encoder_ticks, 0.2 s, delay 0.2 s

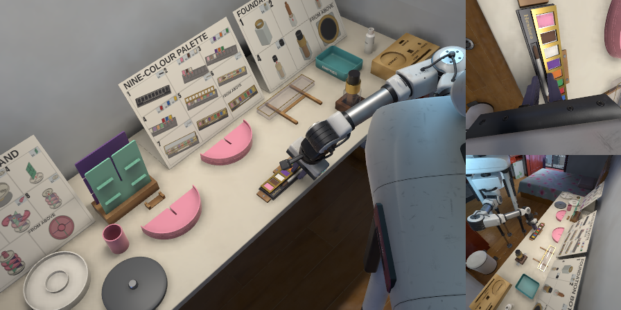R joints 16 98 -99 136 -112 73 -10, 507 317 803, 25 26 -93, 66 66 36, 17. Torso joints 560. Base. Camera -368 348 1909, 65 11 -75, 4 -99 -11
2230,3165,925,3595,775,2879,1929,17,560,0,0,2048

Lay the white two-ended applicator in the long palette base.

2231,3169,934,3596,785,2881,1926,54,560,0,0,2048
